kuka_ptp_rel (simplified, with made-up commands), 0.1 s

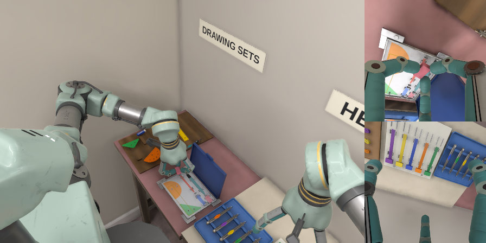R joints 98 12 -90 91 -119 112 133, 482 9 895, 0 0 -100, 0 100 0, 142, tips 0 -82 147, 71 41 147, -71 41 147. L joints 34 79 -51 123 -139 88 85, 369 409 716, 16 -1 -99, 38 92 5, 19, tips 0 17 132, 16 -9 132, -15 -9 131. Torso joints 244. Base. Camera 139 -168 1505, 29 68 -67, 91 -41 -2

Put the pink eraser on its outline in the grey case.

L: PTP_REL {A1 2.01, A2 -3.86, A3 -1.30, A4 0.40, A5 -3.75, A6 4.36, A7 2.42}
L: GRIP(4.2)
L: SET_index({index_x -0.9, index_y -0.6, index_z -0.8})
